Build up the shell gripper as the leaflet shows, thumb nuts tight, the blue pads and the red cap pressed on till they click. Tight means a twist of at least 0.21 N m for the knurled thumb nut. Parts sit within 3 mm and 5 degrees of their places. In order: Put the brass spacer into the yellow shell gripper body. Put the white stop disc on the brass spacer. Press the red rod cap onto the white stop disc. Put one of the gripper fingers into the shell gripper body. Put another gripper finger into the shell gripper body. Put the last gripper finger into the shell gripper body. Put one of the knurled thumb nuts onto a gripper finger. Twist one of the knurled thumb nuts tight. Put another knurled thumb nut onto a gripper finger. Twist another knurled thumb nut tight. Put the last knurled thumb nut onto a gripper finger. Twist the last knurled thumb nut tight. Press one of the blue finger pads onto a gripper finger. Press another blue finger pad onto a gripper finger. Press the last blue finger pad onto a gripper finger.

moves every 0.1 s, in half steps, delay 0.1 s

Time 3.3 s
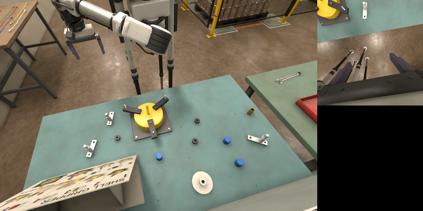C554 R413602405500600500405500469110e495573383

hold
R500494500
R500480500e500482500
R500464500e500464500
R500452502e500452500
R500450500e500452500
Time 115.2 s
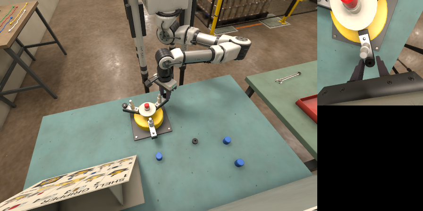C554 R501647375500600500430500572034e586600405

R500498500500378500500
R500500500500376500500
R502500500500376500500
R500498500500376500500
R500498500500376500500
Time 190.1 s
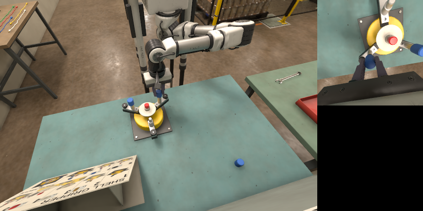C554 R493634367500600501404501473028e578579398

R498524502
R498518500
R498518502
R498516502
R498506502
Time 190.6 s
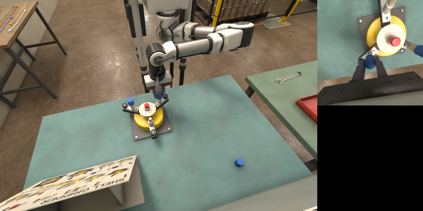C554 R493637367500600500404500473028e578581397

R498496502
R498492502
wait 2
R498496502500500500515
R498498502
hold
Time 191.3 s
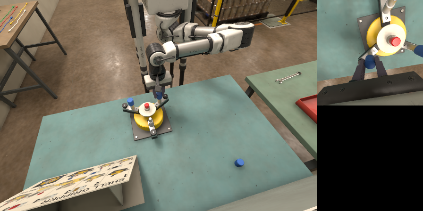C554 R493637367500600500404500473028e578581397

R498500502
hold
hold
hold
hold
R504476496
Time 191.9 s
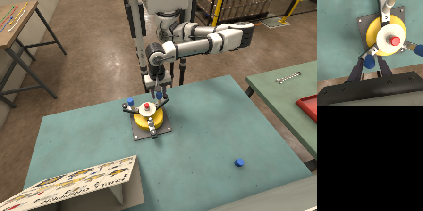C554 R493637368500600501404500473043e578581397

R511454489
R538446468500498500500
R564452447500496500500
R584470431502494500500
R591490423500494500508
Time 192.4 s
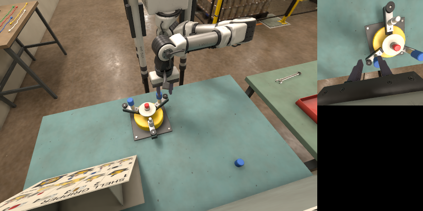C554 R502626360500600501404500472043e581578402

R595508420500494500500
R595514420500494498500
R595520422498492498500
R593524422498492498500
R593528422498492500500
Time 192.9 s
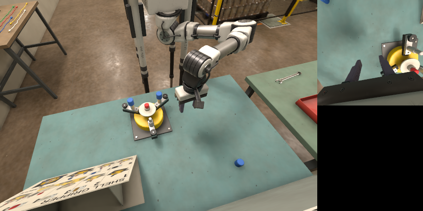C554 R527628339500600501406500466051e585583406

R593532422498494500500
R591536423498494498500
R589538423498492498500
R589540423498492498500
R589544423498494498500
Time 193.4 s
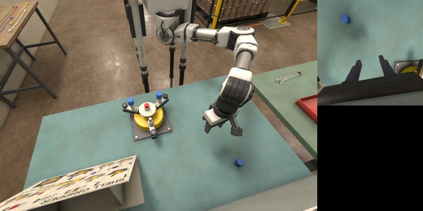C554 R551636319499600501409500459051e584588403

R589548425498494498500
R586552427498494498500
R580558430498494498500
R571560435498494498500
R551554453
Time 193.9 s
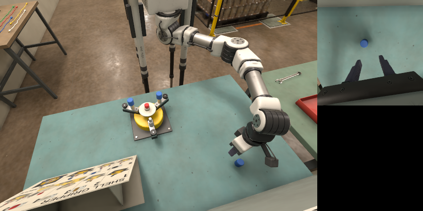C554 R573649300499600501411500454051e576594392

R531542471
R513524487
R505510494
hold
hold
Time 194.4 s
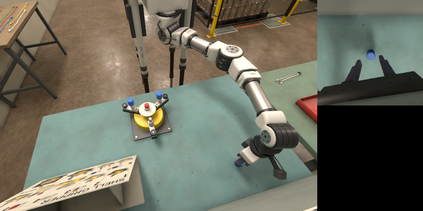C554 R579657295500600500411500453051e570599385

hold
hold
R498520498
R496542498
R496554498
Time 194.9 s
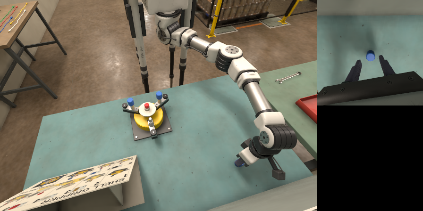C554 R579659295500600500411500454051e570599385

R498546498
R498526498
R500510500
hold
R500500500500500500460
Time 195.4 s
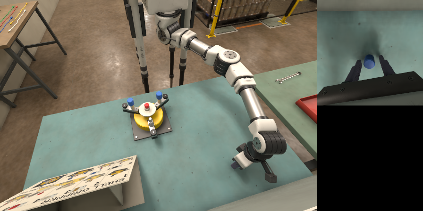C554 R578667294500600500411500454051e569604384

R500500500500500500460
R500500500500500500460
R500500500500500500460
R500500500500500500471
hold
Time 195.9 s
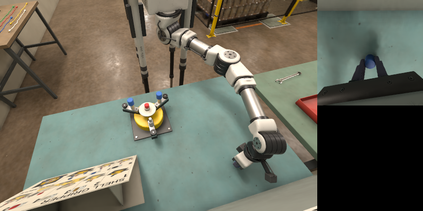C554 R578667294500600500411500454028e569604384

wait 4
R492476503
R479452508
R454430517
R430424529
R413424537
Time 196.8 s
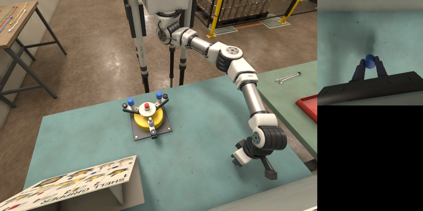C554 R573659296500600500411500454028e572600387

R403430540
R397436541502500502500
R393442543
R391446544
R389450544
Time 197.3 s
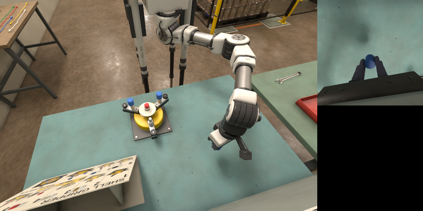C554 R549641306501600500411500454028e576590392

R389454544
R386458546
R384462546
R384466546
R384472546
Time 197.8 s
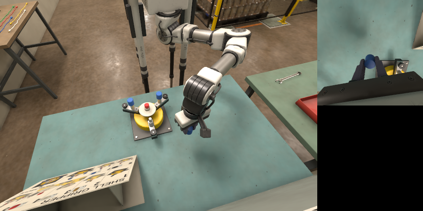C554 R520630319501600500411501454028e573583390

R384478548
R384488546
R393496543
R418510533
R449518521
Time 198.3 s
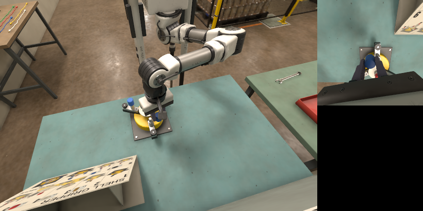C554 R490625331501600501411501454028e563578382

R477516510
hold
hold
R500500500
R500502500
R500508500
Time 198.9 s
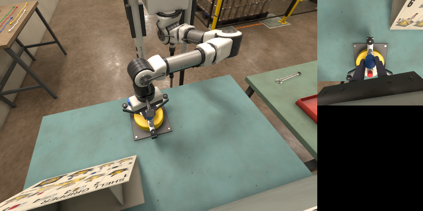C554 R484628333500600501411500454028e560579380

R500516500
R500518500
R500518500
R500522502
R500526502
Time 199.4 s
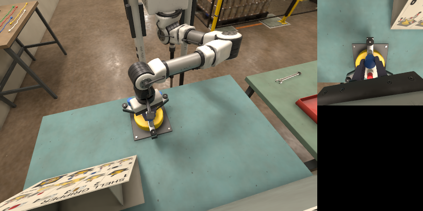C554 R484631333500600501411501454028e561581380

R500526500
R500524500
R500520500
R500520500
hold
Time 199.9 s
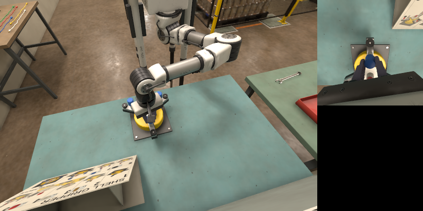C554 R484636334500600500411500454028e561583379

hold
R500506502
R500496502
R500494502
hold
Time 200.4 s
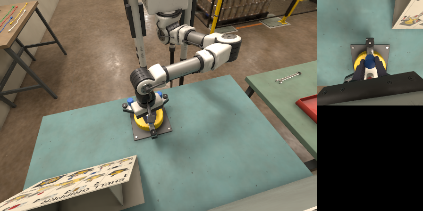C554 R484636333500600500411500454028e561583380

hold
R500496502500500500515
R500500502
hold
R500500500502500500500
R500500500
hold
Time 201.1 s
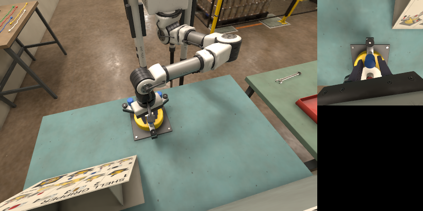C554 R484636334500600500411500454043e561583380

hold
hold
R500474500
R502446504
R503424512
R504416521500500500540
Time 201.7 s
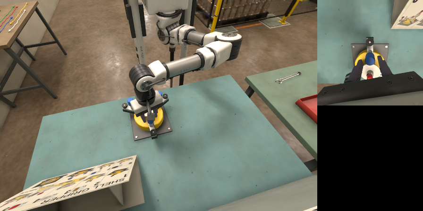C554 R484631334500600501411500454043e561581380

R507414529500500500540
R508416537500500500540
R509420545500500500540
R510426551500500500540
R511442549502500500540
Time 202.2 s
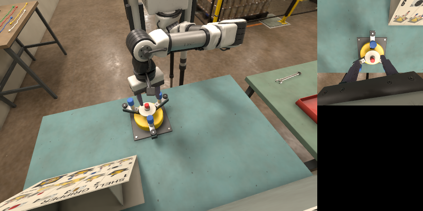C554 R485609342500600500411500454067e563570385

R510458541502500500529
R506480523
R501494508
hold
hold
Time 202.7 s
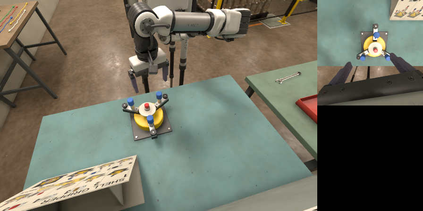C554 R487600351499600501411500454110e565566390

hold
hold
hold
hold
hold
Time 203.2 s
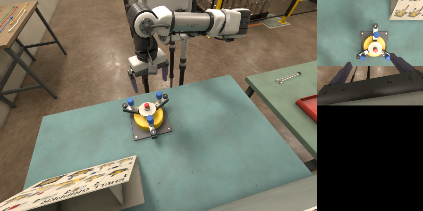C554 R487600351500600501411500454110e565566390

hold
hold
hold
hold
hold
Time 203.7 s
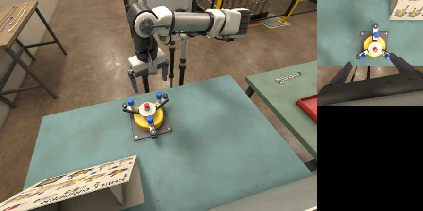C554 R487600351500600501411500454110e565566390

done
